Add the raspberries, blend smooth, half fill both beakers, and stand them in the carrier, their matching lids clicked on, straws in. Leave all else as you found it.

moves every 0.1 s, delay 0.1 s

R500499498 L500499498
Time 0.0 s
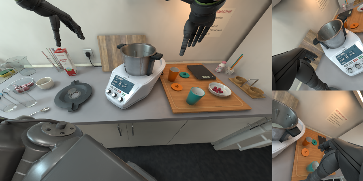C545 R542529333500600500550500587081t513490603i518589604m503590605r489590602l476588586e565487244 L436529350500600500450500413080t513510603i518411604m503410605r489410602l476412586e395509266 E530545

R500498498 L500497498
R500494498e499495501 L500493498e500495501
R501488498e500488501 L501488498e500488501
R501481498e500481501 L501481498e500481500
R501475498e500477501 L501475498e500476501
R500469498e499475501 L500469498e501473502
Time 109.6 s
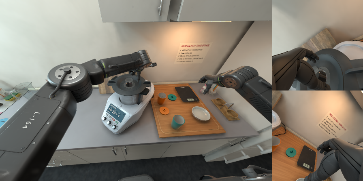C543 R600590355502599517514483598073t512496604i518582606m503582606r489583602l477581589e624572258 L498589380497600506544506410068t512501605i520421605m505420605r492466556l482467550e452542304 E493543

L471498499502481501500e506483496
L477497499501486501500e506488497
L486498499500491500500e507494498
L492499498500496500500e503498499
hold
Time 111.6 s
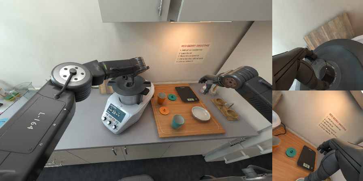C543 R600590355502599517514483598073t512496604i518582606m503582606r489583602l477581589e624572258 L487598380494600506566508425057t512497605i520427605m505427605r492466556l482467550e453542304 E493543

Lt503461491i499519498m499519496
Ll501500498
Lt503462490i498520497m500520495r500500498l501500498
Lr500500498
Lr500500498l500500498
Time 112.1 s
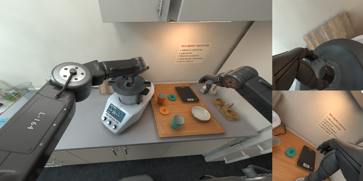C543 R600590355502599517514483598073t512496604i518582606m503582606r489583602l477581589e624572258 L488598380494600506566508425052t512493605i520428605m505428605r492466553l483467547e453542304 E493543

hold
L499497498r500500498l500500498
L499493498
L497487498r500500498l500499498
L495479497e498486497
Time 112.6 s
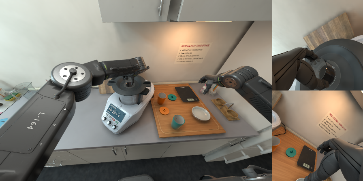C543 R600590355502599517514483598073t512496604i518582606m503582606r489583602l477581589e624572258 L488598380494600506566508425052t513494605i520428605m505428605r492466550l482467545e453542304 E493543

L487474494501502500500e488480498
L477472492501503500500r499499499l500499499e475475495
L464476488500505500500e464469492
L452482485500507500500e457463487
R495499498t500496500i500504500m500505500r500504500l499505498e501493501 L443488483499508500500e449467483
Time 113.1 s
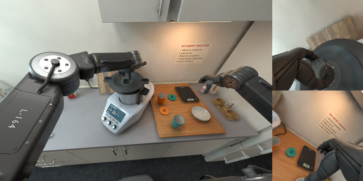C543 R600590355502599517514483598073t512496604i518582606m503582606r489583602l477581589e624572258 L481589378494600507563509423052t513494605i520428605m505428605r491465548l482466543e445533303 E493543

R490499497e504483501 L437493481499509500500r500499499e443475480
R479499497500500501500e504476504 L435496481499510500500e440484478
R468499496499499502500e500485511 L435499481500511500500e439491475
R456500495498499503500e494503520 L435502481500512500500e440497472
R445500495498499503500e488517529 L436505481500513500500e438508470
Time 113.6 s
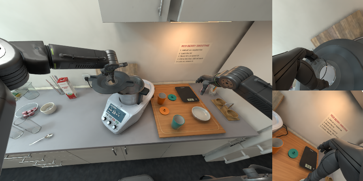C543 R595590355502599516514483598081t512492604i518586605m503587606r489587602l476586587e625567259 L456586372495600508552509415052t513494605i520428605m505428605r491465547l482465543e421522294 E493543

R437500496498499503500e483521537 L436507481499514500500e438517467
R433499496498498503500e481513541 L436509481499514500500e441522464
R432499496498498504500e483496542 L437511481499514500500e445528463
R432499496498498504500e484478542 L438514482500514500500
R433499495497499504500e484468542 L442520482500514500500
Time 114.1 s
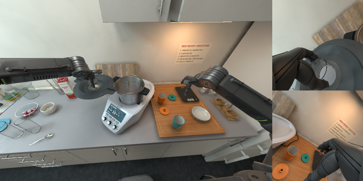C543 R570591354497599513513487598081t512492604i518586605m503587606r489587602l476586587e620571272 L430590364497600508534508406052t513494605i520428605m505428605r491465547l482465543e395528279 E493543

R435499495497499504500e478464544 L447528483500514500500e467530467
R436499495497499503500e473464544 L452536485500514501500e473533471
R436500496498498503500e468465543 L456543487500515501500e480532478
R436501496498498503500e462468542 L459548488500515500500
R436500496498498504500e458471541 L460549488500515500500e489528484
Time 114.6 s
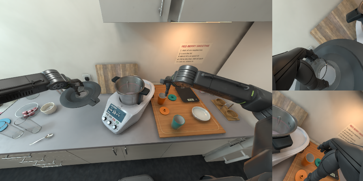C543 R541591353492599509512492599081t512492604i518586605m503587606r489587602l476586587e611557291 L408603359499600508513508401052t513494605i520428605m505428605r491465547l482465543e381542265 E493543

R435500495497499504500e455473538 L460550488501515500500
R435500495497499504500e450470535 L461550488501515500500
R435500495497499504500e445466531 L460550488501515500500
R435500496498499504500e441464526 L461550488500515501500
R436500496498498504500e439462520 L461549488501515501500
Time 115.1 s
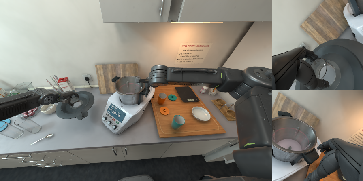C543 R513592351486599505511496599081t512492604i518586605m503587606r489587602l476586587e591545307 L391625354501600508490508401052t513494605i520428605m505428605r491465547l482465543e378552260 E493543

R436500495498498504500e437462514 L462550489501515501500
R437500495498499504500e436469510 L466551489501514501500
R436499496498499504500e437485509 L472553491501512501500
R437500496498499504500e440499508 L480553493501509500500
R436500496497499504500e441506506 L488550495
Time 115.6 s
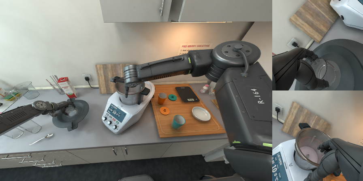C543 R485592350482598501509500600081t512492604i518586605m503587606r489587602l476586587e565530313 L375647350502600508470508405052t513494605i520429605m505428605r491465547l482465543e381570261 E493543

R440500496498499504500 L495544496500503501500
R445500496498499503500 L500534497
R456500496499499503500 L502523497e523527515
R468500496499499503500 L502513497e518520511
R481499497 L502506497e512513508
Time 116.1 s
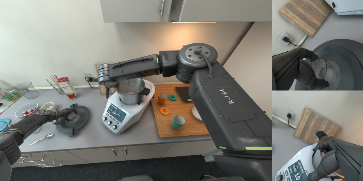C543 R460592349478597497508504600081t512492604i518586605m503587606r489587602l476586587e543533314 L372666349503600508465508407052t513494605i520429605m505428605r491465547l482465543e391586268 E493543

Le507506506
R498499498
hold
hold
hold
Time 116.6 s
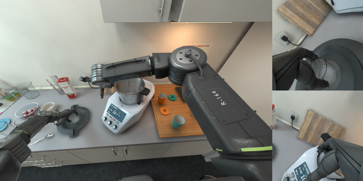C543 R454592348476597497507505600081t512492604i518586605m503587606r489587602l476586587e538535314 L371668349502600508465508407052t513494605i520429605m505429605r491465547l482465543e393589269 E493543

hold
hold
R503499499
R505500500
hold
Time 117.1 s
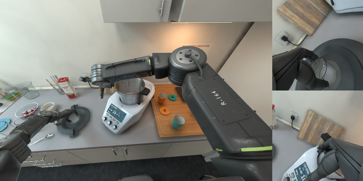C543 R454592348476597497507505600081t512492604i518586605m503587606r489587602l476586587e538535314 L372668349502600508465508407052t513494605i520429605m505429605r491465547l482465543e393589269 E493543

hold
R502499498
hold
hold
hold
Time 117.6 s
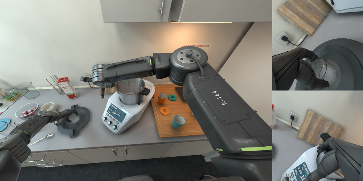C543 R455593348476597497507505600081t512492604i518586605m503587606r489587602l476586587e539535314 L371668349502600508465508407052t513494605i520429605m505429605r491465547l482465543e393589269 E493543

L502498498t501480498i498510500m500510499
Lt499500500i500501500m500501500
Lt500501500i500499500m500499500
L502498498t500501500i500499500m500499500
Lt500501500i500498500m500498500
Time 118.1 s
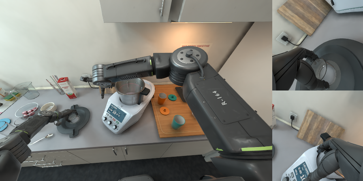C543 R455593348476597497507505600081t512492604i518586605m503587606r489587602l476586587e539535314 L371668349502600508465508407056t512496605i521427605m505427605r491465547l482465543e393589269 E493543

Lt500502500i500497500m500497500
Lt500508499i500492500m500492500r500500502l500500502
L502497498t500506500r500501503l500501502
L502493499t500503500i499497500m500497500r500502504l500502505
L502487499t500499500r500501504l500501503
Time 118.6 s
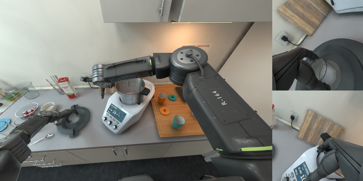C543 R455593348476597497507505600081t512492604i518586605m503587606r489587602l476586587e539535314 L371668349502600508465508407070t512503604i521420606m505420605r492465549l482466544e393589269 E493543

L503477499500500499500r500500503
L505466499500499499500t500503500i500497500m500496500r500500503l501500501
L508455499499498498500t500506500i500495500m500493500l501500501
L513446499498496497500i500495500m500494500r500500502l500500501e474461484
L517439500497494495500l500500501
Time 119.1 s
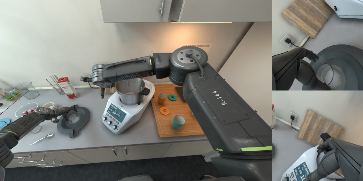C543 R455593348476597497507505600081t512492604i518586605m503587606r489587602l476586587e539535314 L372658349503600507466508406077t512505604i520416606m505416605r492466554l482467548e386582263 E493543

L521435500495493494500i500499500r500500501l500500501
L523433501495492493500l500500501
L524432502494492493500
L524432502494492493500l501500501
L524433502494492493500e496471498
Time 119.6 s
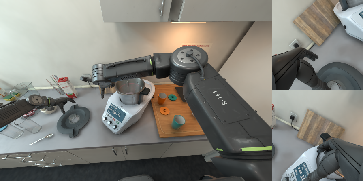C543 R455592349476597497507505600081t512492604i518586605m503587606r489587602l476586587e539535314 L381631350510599502476504403080t512508604i520414605m505413605r492466555l482467549e378565257 E493543

L524433502495491493500
L524434502495492493500
L522439502495492494500
L520446502495494495500
L515458501496495496500
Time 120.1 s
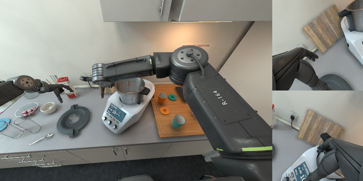C543 R455592349476597497507505600081t512492604i518586605m503587606r489587602l476586587e539534314 L390603351520598496488499401080t512508604i520414605m505413605r492466555l482467550e376553256 E493543

L511471500498497497500
L507483500499498498500
hold
hold
hold
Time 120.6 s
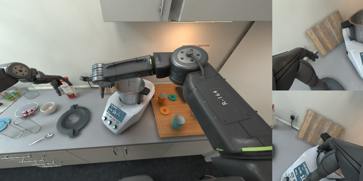C543 R455592348476597497507505600081t512492604i518586605m503587606r489587602l476586587e539534314 L394591352524597494493495400080t512508604i520414605m505413605r492466555l482467550e377550257 E493543

hold
hold
hold
L503499498
L504499498
